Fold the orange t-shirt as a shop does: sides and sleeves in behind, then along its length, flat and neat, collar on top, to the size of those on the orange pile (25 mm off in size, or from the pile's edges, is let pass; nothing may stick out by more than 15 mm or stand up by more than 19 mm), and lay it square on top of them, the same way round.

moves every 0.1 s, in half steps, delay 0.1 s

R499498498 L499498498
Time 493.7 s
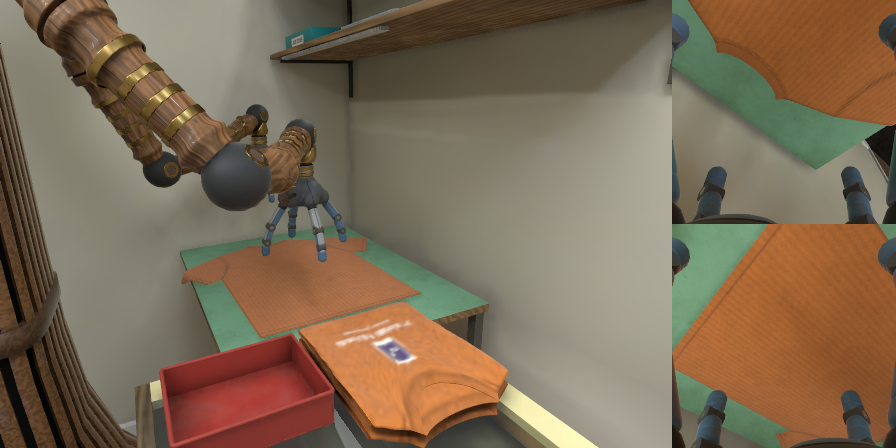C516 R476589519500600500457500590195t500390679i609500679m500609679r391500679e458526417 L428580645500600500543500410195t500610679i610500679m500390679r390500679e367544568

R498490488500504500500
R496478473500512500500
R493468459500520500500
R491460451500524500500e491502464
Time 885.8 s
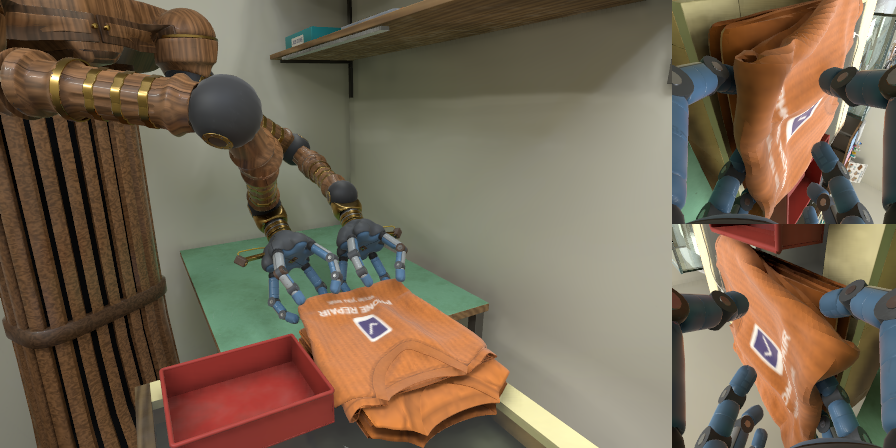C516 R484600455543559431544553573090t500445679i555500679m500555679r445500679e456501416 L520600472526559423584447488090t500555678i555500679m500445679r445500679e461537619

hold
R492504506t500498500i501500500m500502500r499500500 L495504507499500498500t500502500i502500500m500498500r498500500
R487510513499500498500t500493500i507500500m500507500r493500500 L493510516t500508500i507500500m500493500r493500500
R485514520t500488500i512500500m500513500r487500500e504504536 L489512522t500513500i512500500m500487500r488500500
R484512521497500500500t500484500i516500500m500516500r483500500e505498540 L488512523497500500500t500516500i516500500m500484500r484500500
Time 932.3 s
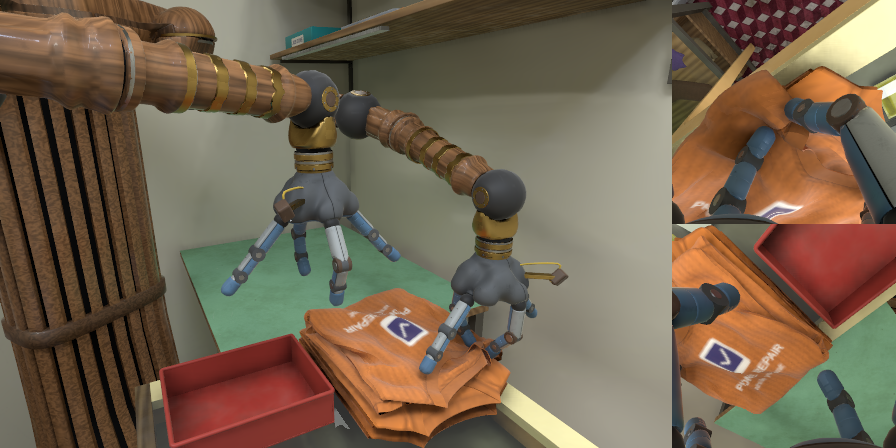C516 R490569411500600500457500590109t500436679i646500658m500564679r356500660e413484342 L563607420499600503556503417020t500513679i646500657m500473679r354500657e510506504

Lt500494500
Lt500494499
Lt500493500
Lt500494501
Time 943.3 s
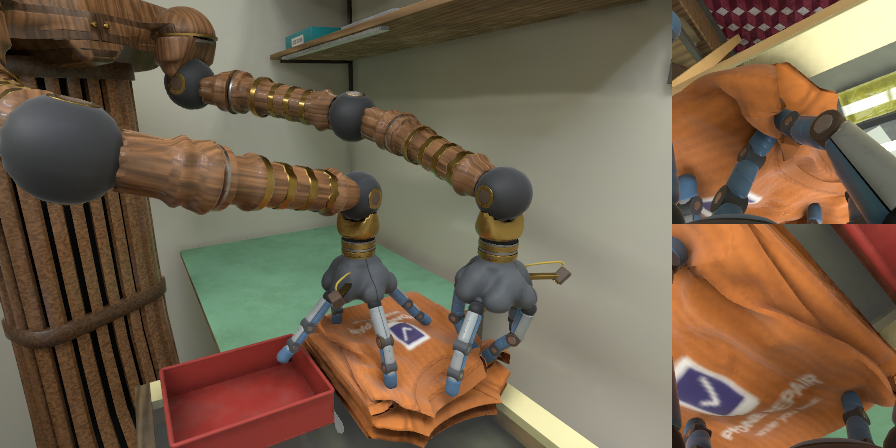C516 R507607424500600501461499592195t500390679i646500658m499610679r356500660e429508360 L561605410499600503571503430002t500500676i615500677m501479677r385500677e507507494

R487502500t500503501e503502503 L486498501
R488502502500502500500m502499500 L488498502
R488502502 L488500502
R490502500500502500500 L488498502
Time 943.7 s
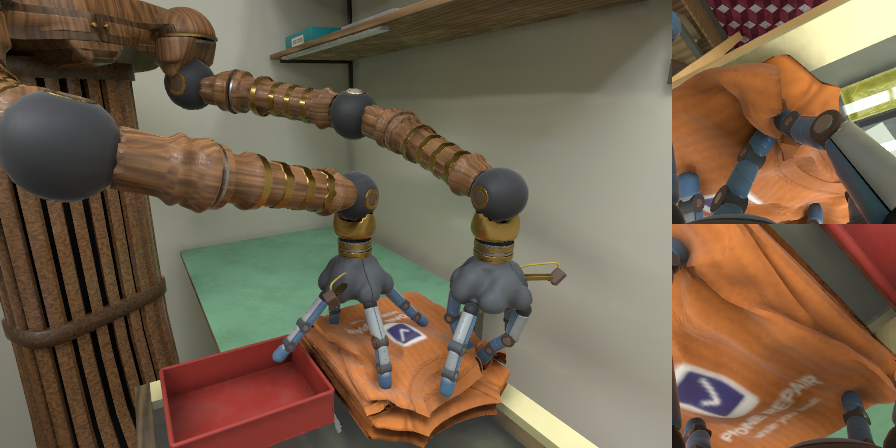C516 R505607424500600501462499593195t500390679i646500658m500610679r356500660e429507359 L558605410499600503571503430002t500500676i615500677m501479677r385500677e507505495

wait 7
Rm502499501
hold
hold
hold
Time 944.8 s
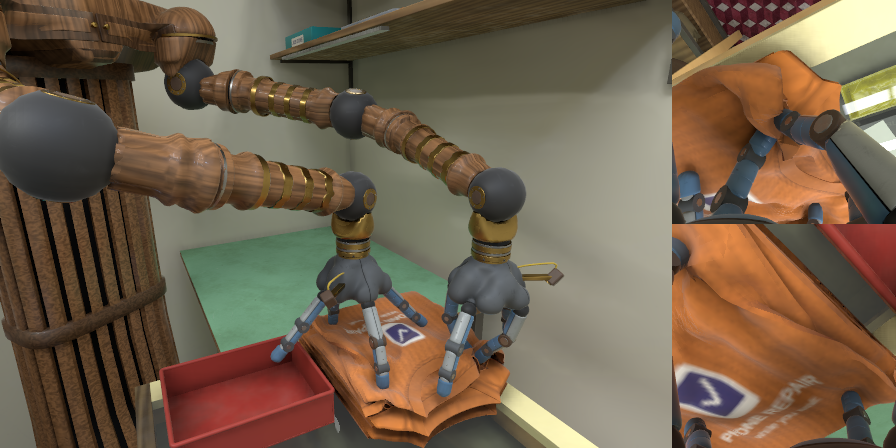C516 R505607424500600501463499593195t500390679i646500658m500610679r356500660e429507359 L558605410498600503571503430002t500500676i615500677m501479677r385500677e507505495

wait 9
Rm502499500
hold
hold
hold
hold
hold
hold
Rt500502500 L493498498
L489500496
L486500496
Rt500501501 L487502497
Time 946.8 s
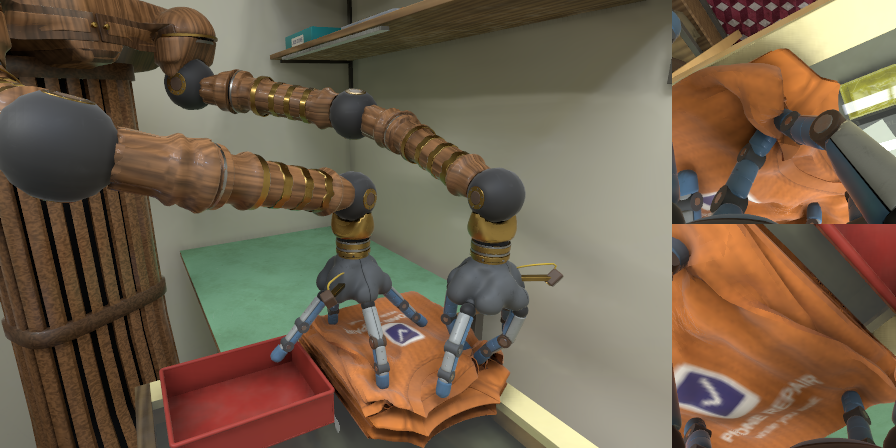C516 R505607424500600501463499593195t500390678i646500658m500610679r356500660e429507359 L557605409498600503571503430002t500500676i615500677m501479677r385500677e507505495

L490504498
Rt500502501 L492508499
L493508498503500500500
L494508499
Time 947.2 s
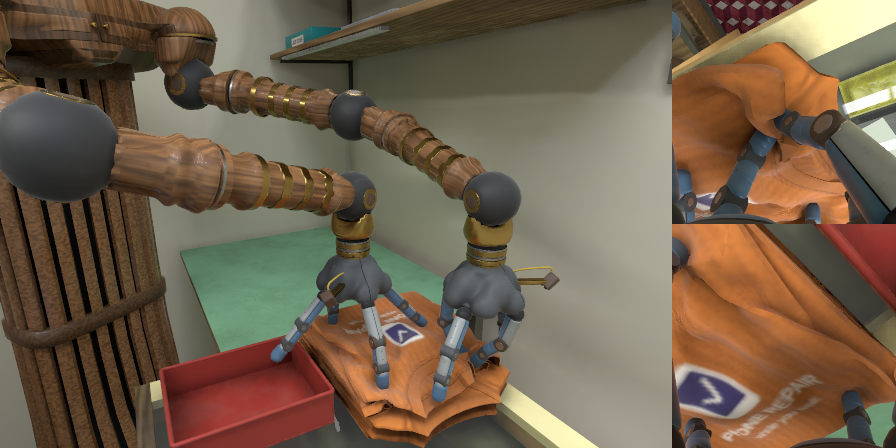C516 R505607424500600501463499593195t500390679i646500658m500610679r356500660e429507359 L555607409498600503571504430002t500500676i615500677m501479677r385500677e507507494

Rm501500500
hold
hold
hold
hold
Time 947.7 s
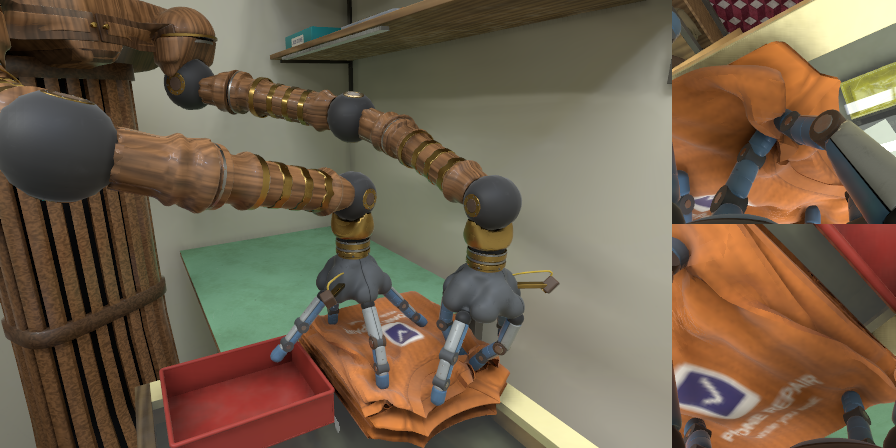C516 R505607424500600501463499593195t500390679i646500658m500610679r356500660e429507359 L555607409498600505571505430002t500500676i615500677m501479677r385500677e506507493

Rt500502501 L497502500t500490493i501500500m499519490r499500500
Lt500501498i509500495m499511494r491500495
Rm501499501 L499502498500500500500t500519502i520500489m499498499r483500491
Lt500529503i522500486m499489502r478500486
L500502500t500524502i516500489m499485503
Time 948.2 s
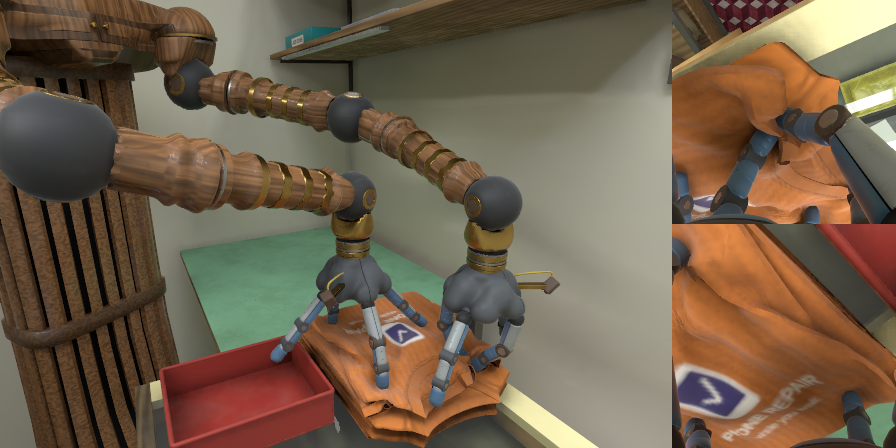C516 R505607424500600501463499593195t500390679i646500658m500610679r356500660e429507359 L555608408498600505571505430012t500511677i629500670m501480676r372500671e506507492

Rt500503501 L500500500501500502500t500517501i513500490m499485504r486500489
L499500498t500507500m499487503
L499500498t500503500m499489503
Rm501499500 L497500500502500499500i501500499m499490503r497500498
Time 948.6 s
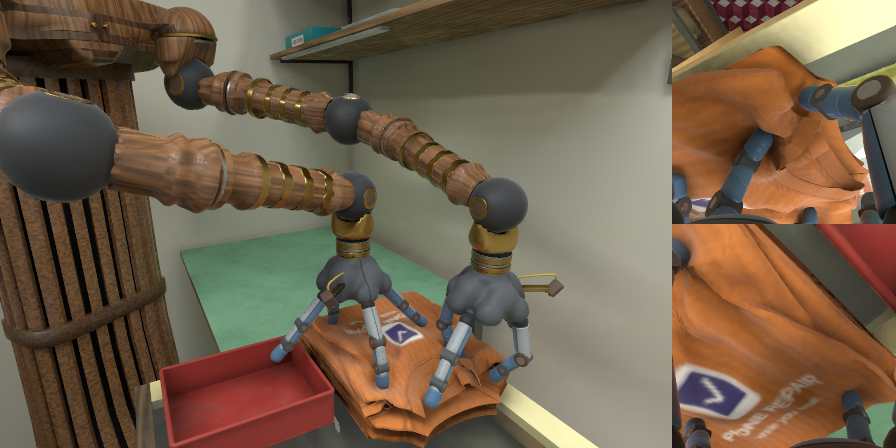C516 R505607424500600501463499593195t500391679i646500658m500610679r356500660e429507359 L556608407497600505571506430045t500533679i646500658m500469677r356500659e504508489

Rt500502501 L498502501
L500502500
L500502500501500502500m500494503
hold
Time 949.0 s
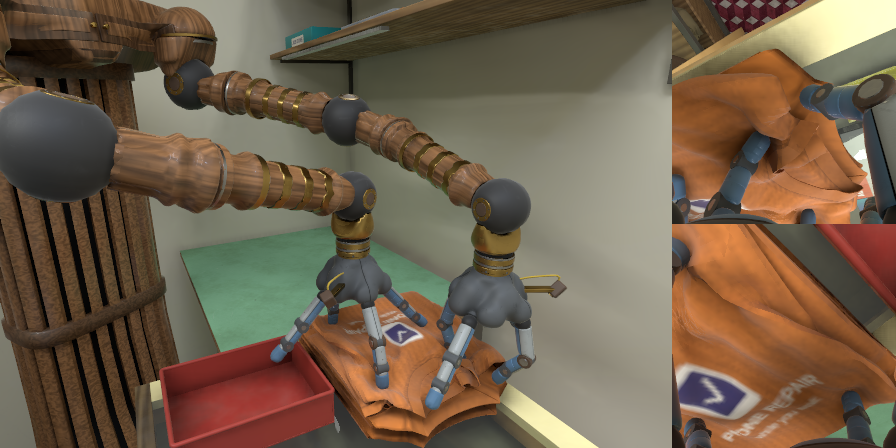C516 R505607424500600501463499593195t500391679i646500658m500610679r356500659e429507359 L557608407497600507571507430049t500533679i646500658m499465678r354500657e502509486

L497504500m501496503
hold
L498504501502500499500m500497502
Lm500498502
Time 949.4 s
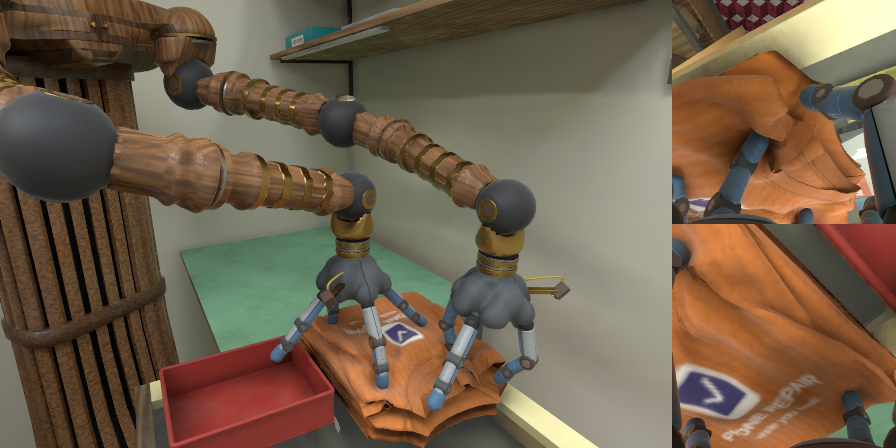C516 R505607424500600501463499593195t500391679i646500658m500610679r356500659e429507359 L557608407496600507571508430049t500533679i646500658m500464680r354500657e501509483

L497504500m501499502
Rt500502501 L498504501
Lm500501501
hold
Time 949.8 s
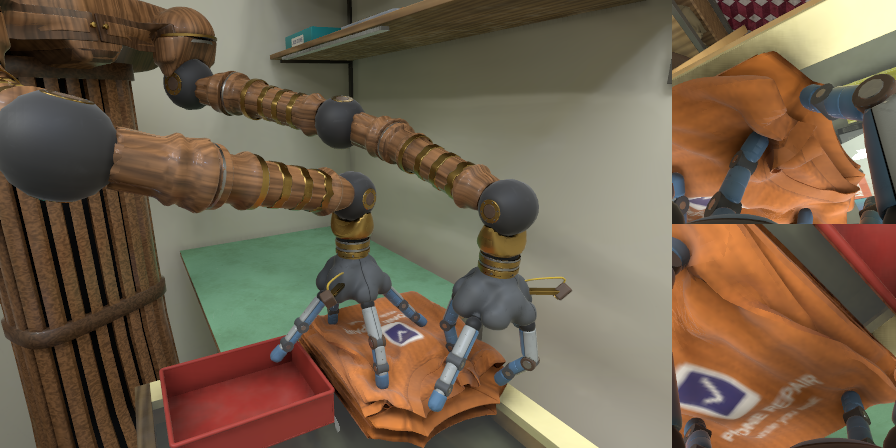C516 R505607424500600501463499593195t500391679i646500658m500610679r356500659e429507359 L558608406496600508571509430050t500533679i646500658m500464680r354500657e500509482

Rt500501500 Lm500502500
L497504503
L494498505496500498500m501503499
L492488509495500497500
L493480511493500495500m500502499
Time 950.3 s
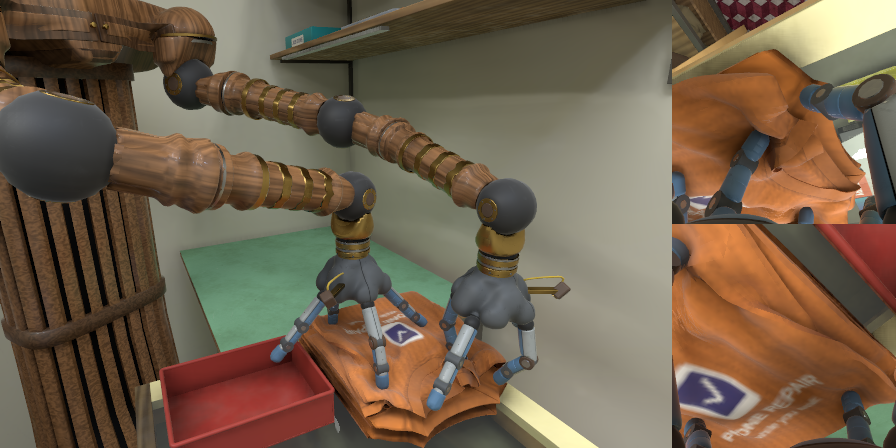C516 R505608424500600501463499593195t500390679i646500658m500610679r356500659e429507359 L557607407497600507571507430047t500533679i646500658m500467680r354500657e503508486

L494472508493500498500
L497470503493500498500
L499470498493500498500e508484509
L502474496493500498500
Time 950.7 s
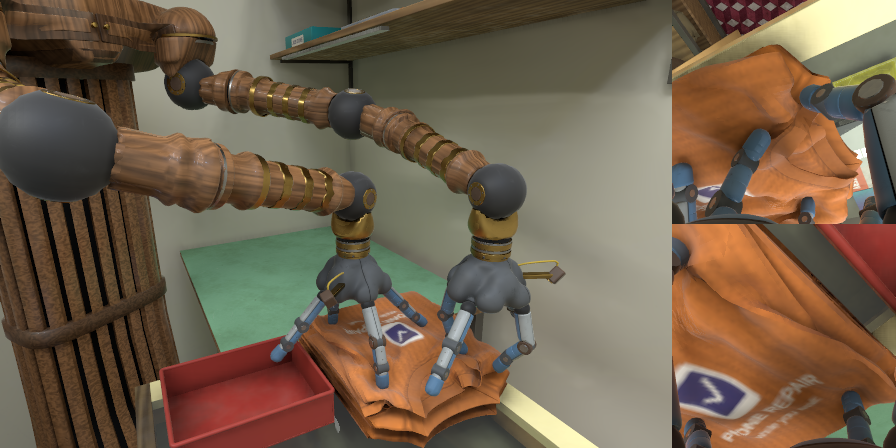C516 R505607424500600501463499593195t500390679i646500658m500610679r356500659e429507359 L557602407499600502571502430046t500533679i646500658m500468679r354500657e507504494

L503478495495500497500
L502486496
hold
Rt500502501m501498501
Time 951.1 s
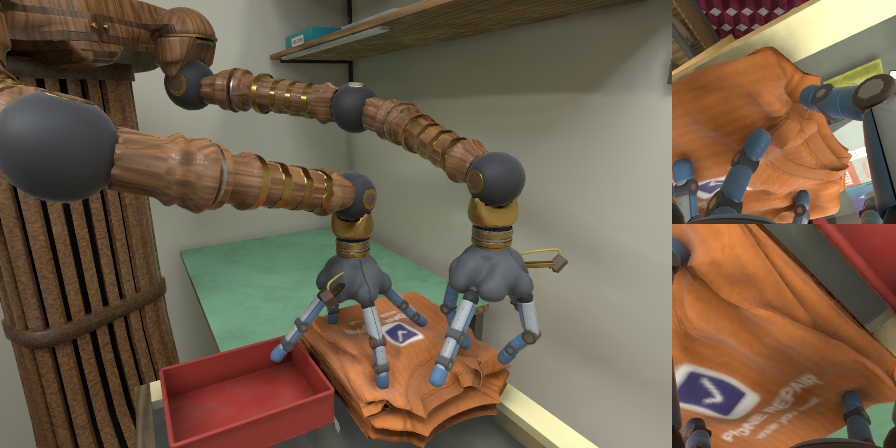C516 R505607424500600501463499593195t500390679i646500658m500610679r356500659e429507359 L558599406500600500571500430046t500533679i646500658m500468679r354500657e508502496

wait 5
Rm501499500
hold
hold
Rt500501501
hold
Rt500501500
hold
hold
hold
Rt500501500
hold
